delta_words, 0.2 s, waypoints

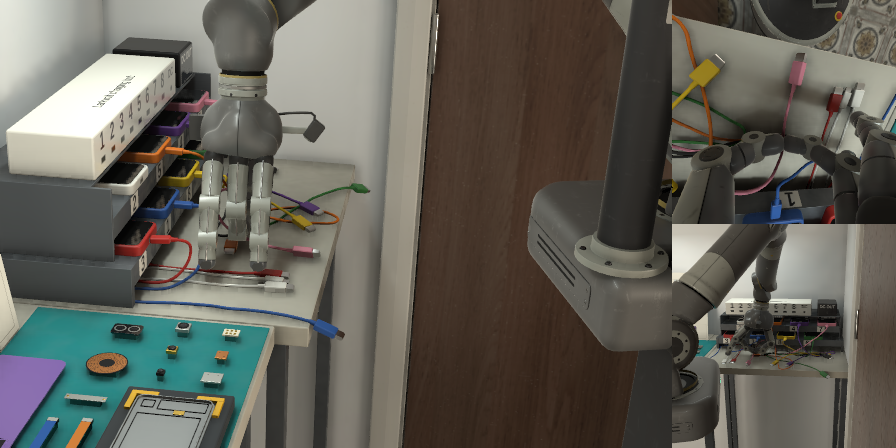R -100 543 1230, 0 98 -17, -1 -17 -98, 0, tips 0 -11 159, 30 95 176, 0 7 161, -30 94 176. Base. Camera 1415, 2 39 92, 100 -4 0

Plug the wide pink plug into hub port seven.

R down 2 open 1t500511492i500507497m500483488r500507497 B500500500
